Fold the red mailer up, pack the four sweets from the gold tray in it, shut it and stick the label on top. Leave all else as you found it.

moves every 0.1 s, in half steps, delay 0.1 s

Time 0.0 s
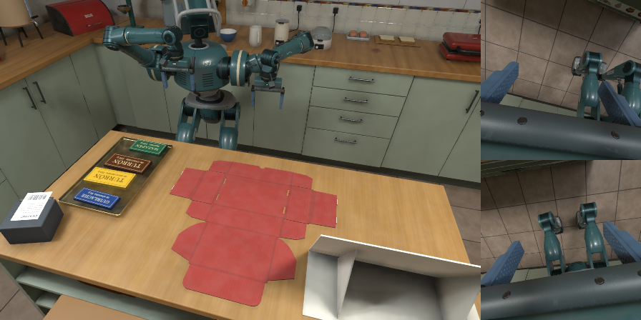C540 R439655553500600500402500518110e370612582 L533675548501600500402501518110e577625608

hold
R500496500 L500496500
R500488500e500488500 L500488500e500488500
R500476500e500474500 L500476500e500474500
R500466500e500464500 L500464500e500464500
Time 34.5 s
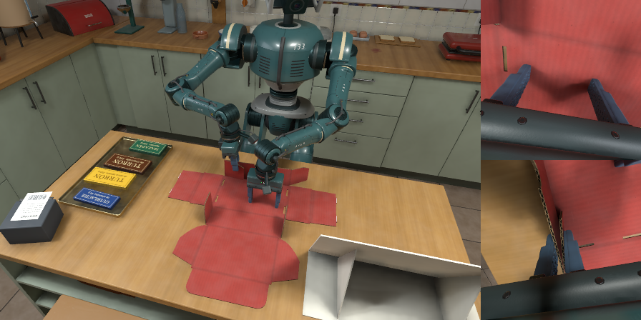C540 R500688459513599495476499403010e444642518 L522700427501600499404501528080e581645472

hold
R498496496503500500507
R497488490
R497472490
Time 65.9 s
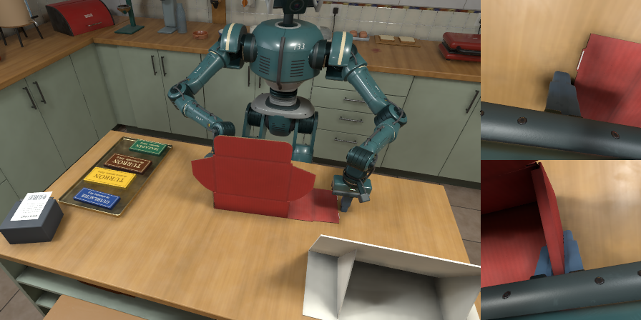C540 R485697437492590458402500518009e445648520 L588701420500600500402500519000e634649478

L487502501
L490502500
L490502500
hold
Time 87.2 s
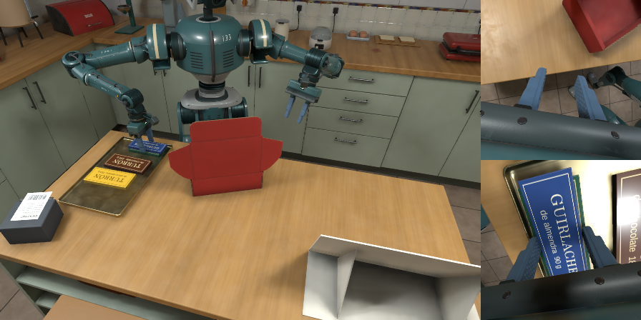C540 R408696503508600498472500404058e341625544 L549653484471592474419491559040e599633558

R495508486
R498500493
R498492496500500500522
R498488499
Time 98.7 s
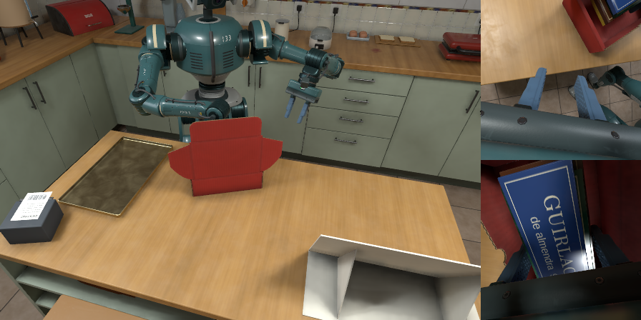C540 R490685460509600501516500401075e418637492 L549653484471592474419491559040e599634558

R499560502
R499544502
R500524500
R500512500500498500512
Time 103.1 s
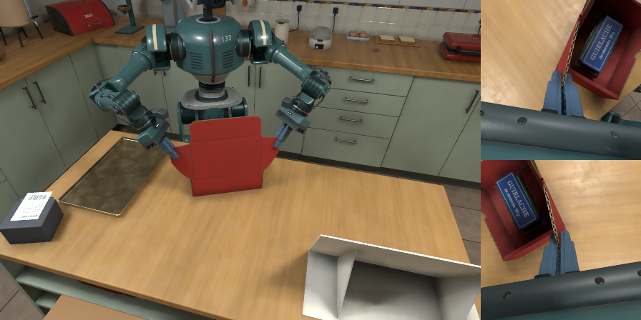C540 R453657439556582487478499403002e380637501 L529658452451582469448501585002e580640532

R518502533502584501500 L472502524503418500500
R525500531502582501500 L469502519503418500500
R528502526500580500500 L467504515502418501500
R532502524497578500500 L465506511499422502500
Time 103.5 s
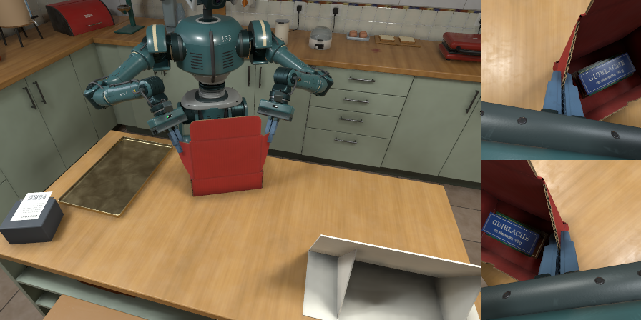C540 R457657446538582456424500435002e374638505 L524657457479582446408501538002e584642537

R532506524492572497500 L466510510494426501500
R528512526483562493500 L469516512483436503500
R523520529473548490500 L473524517474450501500
R514530532462528492500 L482534524462470497500
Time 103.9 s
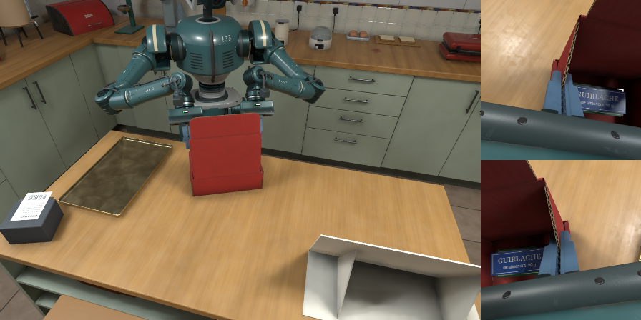C540 R462658451512574434402500482002e385641500 L517659460509574434401500487002e574646530

R505540534453510493500 L490544527452486494500
R500550534446500493500 L495552531446496493500
R498556533442498492500e471552546 L497556528444500489500
R500558527443498493500e481550543 L496558522444500489500
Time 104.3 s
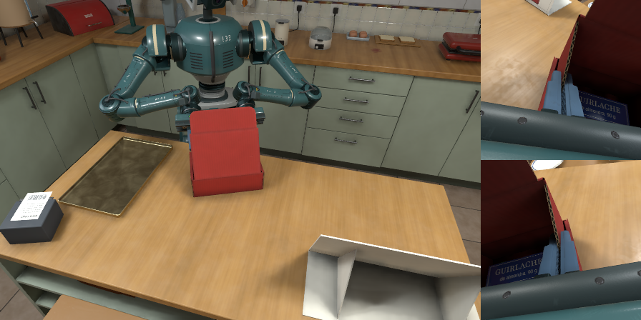C540 R462666458510542410401504491003e383652505 L514667467519543412403496477002e574656536

R501554523448498494500e493546537 L497554518448500489500
R502538514468498499500e498530523 L497536510469502492500
R502516507490498503500
L498502499500500497500
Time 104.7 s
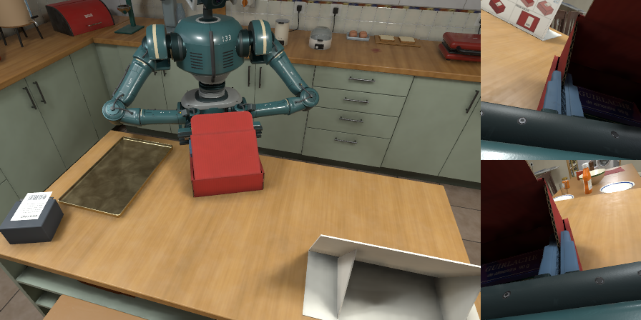C540 R462674462511512401401506489002e381661513 L514675471520512403402494479002e575665546

L498502499
hold
L498502499502500497514
L503500500502502497500
L505498504
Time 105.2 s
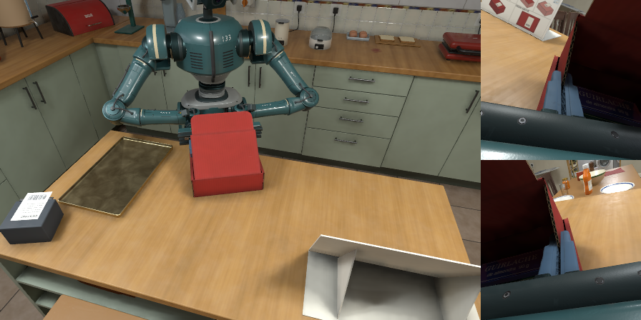C540 R462674462511511401401506489002e381661513 L514675471520512403402494479003e575665546

L503490527500502497500
L501482550500506497500e521492518
L516472546502530497500e572448540
L533462529505556494514e619392575
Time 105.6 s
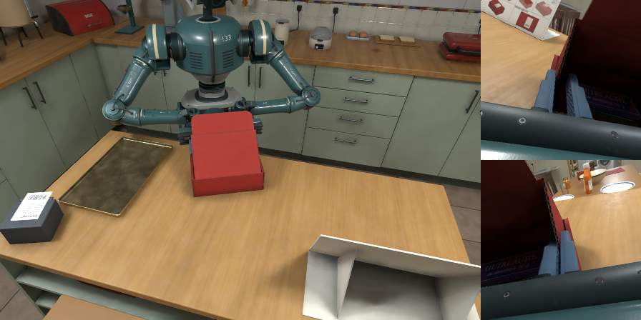C540 R462674462512512401401506489002e381661513 L514673476517512402402495482016e578664548

L541454508513560482500
L538450488522548469500
L536448474527538460500
L533452472525532459500
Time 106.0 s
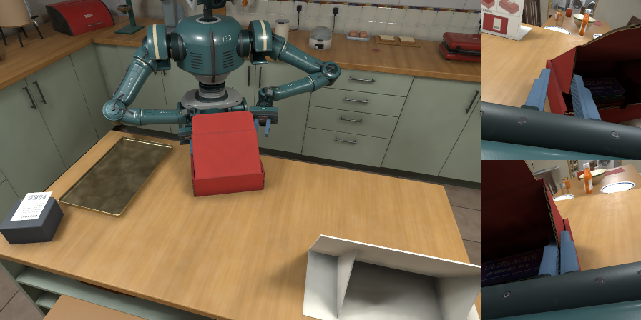C540 R462674462512512401401506489002e381661513 L521664479482523404402508520030e599639562

L530456470524528461500
L527458470524526461532
L517456470527526460500
Re501498498 L505454474528528459500e486428455
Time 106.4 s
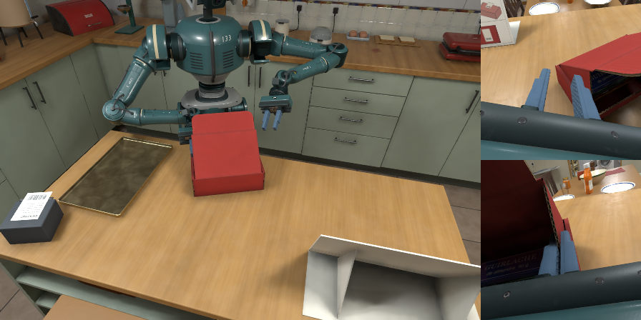C540 R462674462512512401401506489002e381661513 L528654472473546416415530544031e603622564

L491452476530530455500
L461446482538532451500
L429442488543534448500
L412448492542532449500
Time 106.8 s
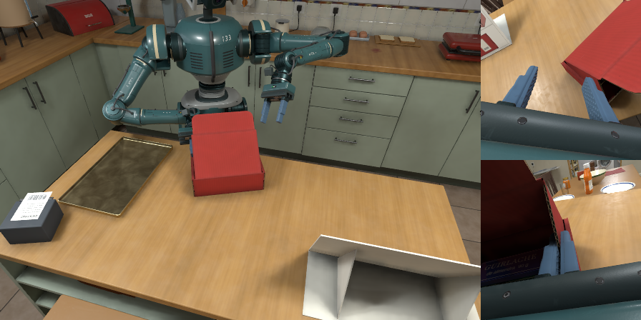C540 R462674462512512401401506489002e381661513 L526644467477573436440541568062e597606550

L409466495536528457500
L400490494527522470500e387450414
L390510491518516479500
L383522491516514482500
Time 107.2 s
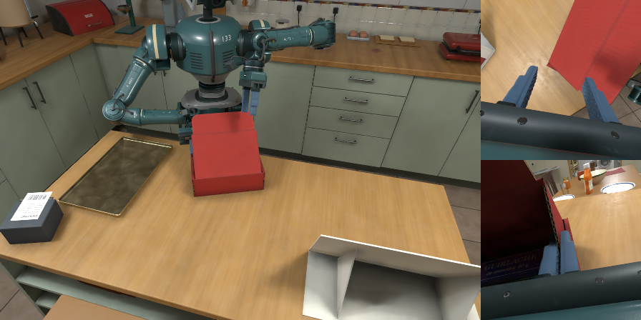C540 R462674462512512401401505489002e381661513 L506636465492592461469535589062e573591528

L383524491515514483500
L395522490513512485500
L414520496511510488500e401500472
L449518512
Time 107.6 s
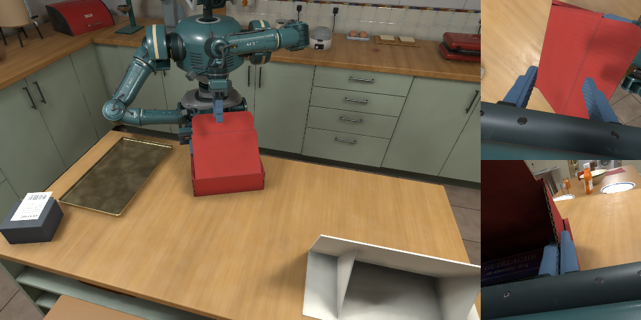C540 R462674462512512401401505489002e381661513 L482640464502596472483528595062e547590515

L481520526
L496528529
L498534526500500500500
L499540519
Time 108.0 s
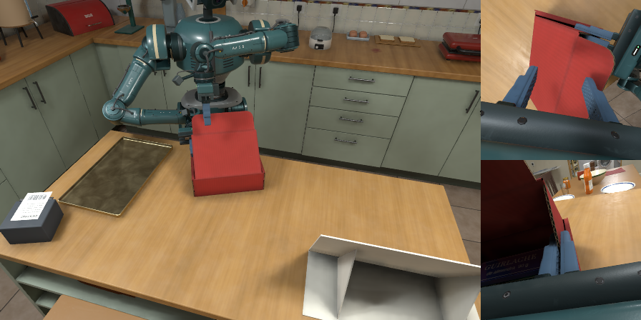C540 R462674462512512401401506489002e381661513 L475645468504597474486526595062e541590513

R501504498 L499546512
L502550501
L502550491
L505546484
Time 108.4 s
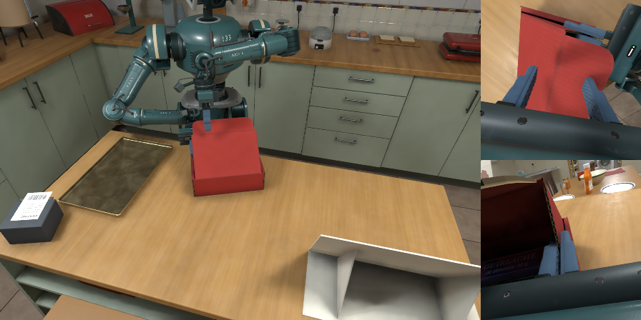C540 R462674462512511401401505489002e381661513 L474652471504597475486525596063e542594512

L504538478
L505532476
R500498503503500500513 L505534469e495512496
R506494509 L508534466
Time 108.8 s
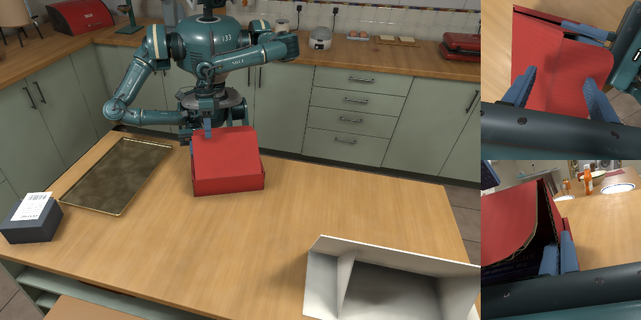C540 R462675462512510401401505489002e381661513 L474659470503597477486523596065e542597511

R504492518506502502500 L506528472
R498486546506500505500 L503510485
R486482569510498507484
R475502544514496508500e473490510
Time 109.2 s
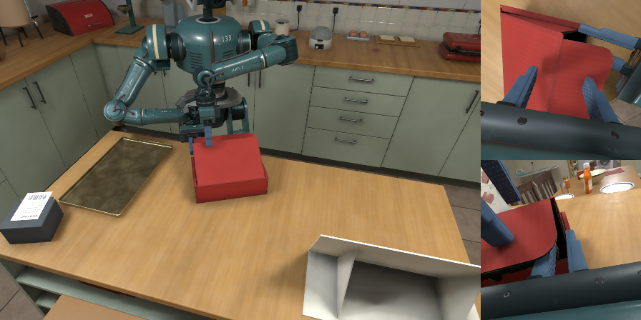C540 R463673467512513402401504488015e381662514 L475663465504597476486525596063e540599510

R472522504518494509500
R480522490
R491508496504500501500
hold
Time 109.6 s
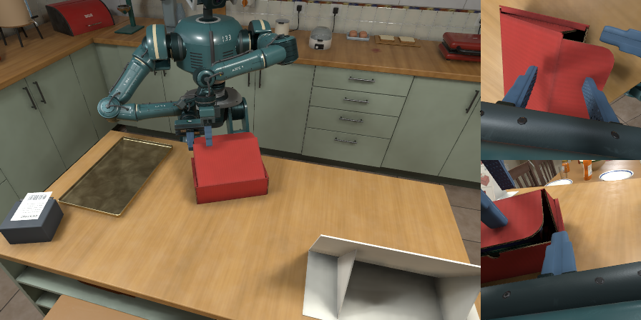C540 R458675472515523404401500485000e375659516 L475663465504597475486525596063e541599510

R501500498
hold
hold
hold
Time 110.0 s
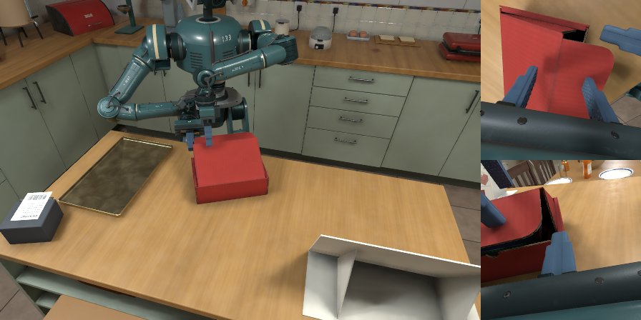C540 R458675472514524404401500485000e375659516 L475663465504597475486525596063e541599510

R501500481500498500500
R503500465502496501500
R504502458502496501500
R504504461500496500500
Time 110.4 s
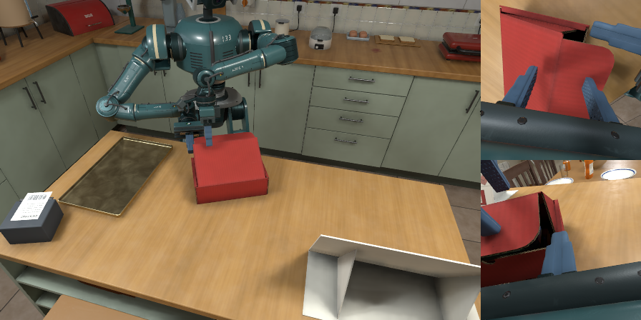C540 R458675467516524404401500484000e375658515 L475663465504597475486525596063e541599510

R501520476e497494498
R500534493 L502502497
R500526500 L510504497497496500500
L518506496500494500500
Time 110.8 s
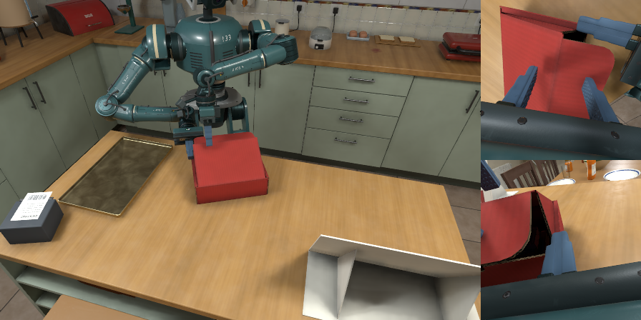C540 R459678463517522404401500483000e375657515 L475663465504597475485526596063e541599510

L515510489500496500500
L509514484
L505512479
L505508476
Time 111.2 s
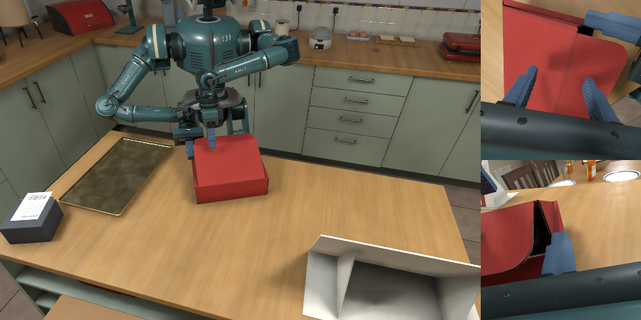C540 R459678463517522404402501483000e375657515 L478665464504597475483526595063e542600510

L505504474
L506504472
L506502475
L505502476
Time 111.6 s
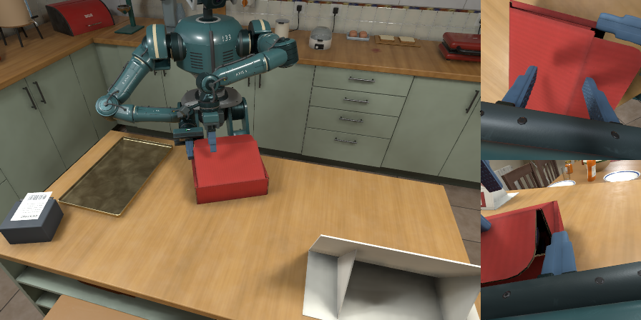C540 R459678463517522404401501483000e375657515 L479665459504597475483525595064e541602510

L503504482
hold
hold
hold
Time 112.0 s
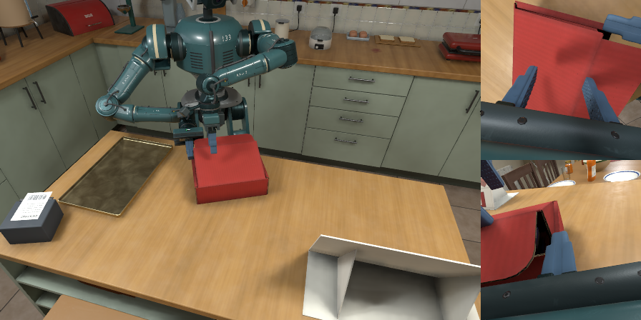C540 R459678463517522404401501483000e375658515 L479665457504597475483525595063e540602510

L500494500
R500516503 L498480506
R501500506 L497458508
R501482508505498504524 L497442508e498462509
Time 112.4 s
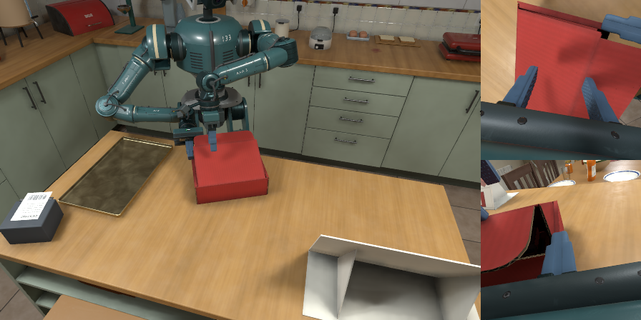C540 R459678463517522404401501483000e375658515 L479662458504597475483526595062e541601510

R506476509497498500500 L498432506
R510482510488500499500 L498428506
R515492511485500497500 L499436504
R514494508485500497500 L500446503
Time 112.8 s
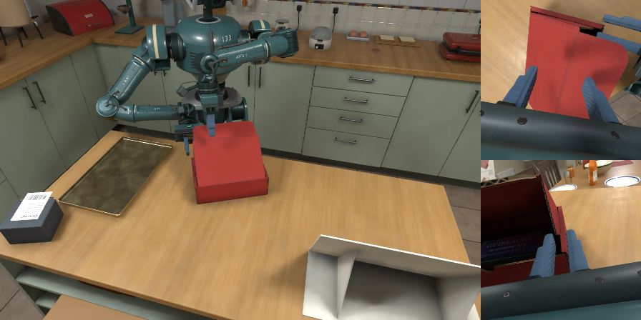C540 R460674465517518403402500482022e375658514 L479647459504596474483526595062e541594512

R508496506490500497500 L500468503
R503498502
hold
hold
hold
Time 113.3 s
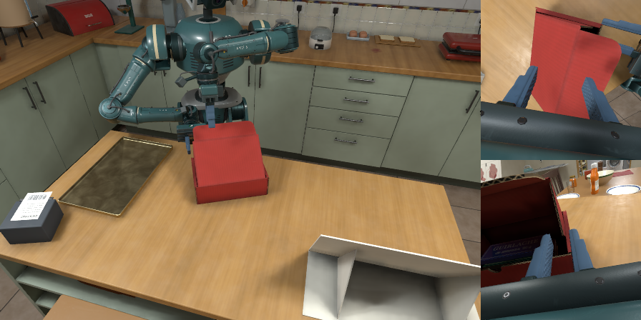C540 R462673466518512402402500482024e377660515 L479642460505597474483526595062e540590513

hold
R505510474494500501500e506496492
R509518447488500499493e511496488
R509516440490500497500e514496488
R508508449
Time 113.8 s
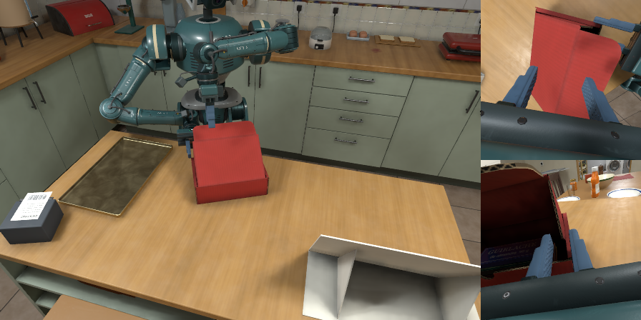C540 R463675460518508402402500482019e379659513 L479642460505597474483526595062e540591513

R505502469
R503502490
hold
R499500502500500500483
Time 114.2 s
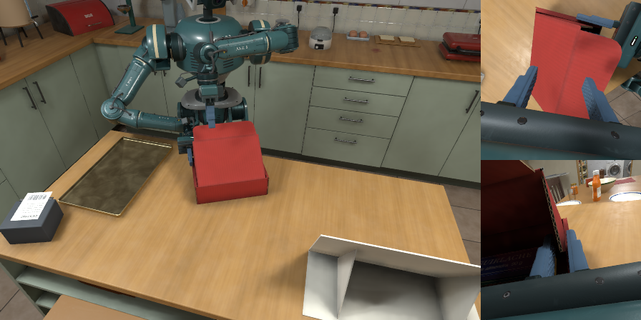C540 R464676453518506402402500482017e380659512 L479642460505597474483526595062e540590513

hold
R500500500
hold
L500502500
